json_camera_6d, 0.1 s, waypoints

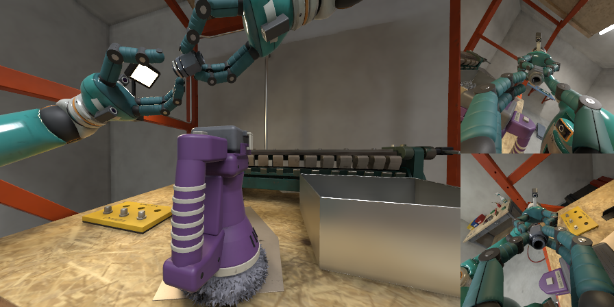R -55 -152 249, -91 35 21, 37 46 81, 19, tips 0 -19 145, 12 15 146, -12 19 147. L -105 -131 257, 93 -32 -19, -33 -47 -82, 36, tips 0 27 145, 12 -26 147, -12 -27 146. Base. Camera 1104, 0 -100 -1
{"right": {"position": [-0.055, -0.152, 0.249], "rotation": [-0.187, -0.812, 0.553, 0.370, 0.464, 0.805], "gripper": 0.019, "thumb": [0.000, -0.019, 0.145], "index": [0.012, 0.015, 0.146], "middle": [-0.012, 0.019, 0.147]}, "left": {"position": [-0.105, -0.131, 0.257], "rotation": [-0.172, -0.823, 0.542, -0.331, -0.470, -0.818], "gripper": 0.036, "thumb": [0.000, 0.027, 0.145], "index": [0.012, -0.026, 0.147], "middle": [-0.012, -0.027, 0.146]}, "base": [0.000, 0.000, 0.000]}

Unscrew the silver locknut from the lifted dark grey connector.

{"right": {"position": [-0.054, -0.152, 0.249], "rotation": [-0.182, -0.809, 0.559, 0.373, 0.470, 0.800], "gripper": 0.005, "thumb": [0.000, 0.006, 0.133], "index": [0.012, 0.000, 0.140], "middle": [-0.012, -0.006, 0.136]}, "left": {"position": [-0.105, -0.131, 0.257], "rotation": [-0.178, -0.825, 0.536, -0.328, -0.464, -0.823], "gripper": 0.034, "thumb": [0.000, 0.023, 0.144], "index": [0.012, -0.024, 0.146], "middle": [-0.012, -0.024, 0.145]}, "base": [0.000, 0.000, 0.000]}
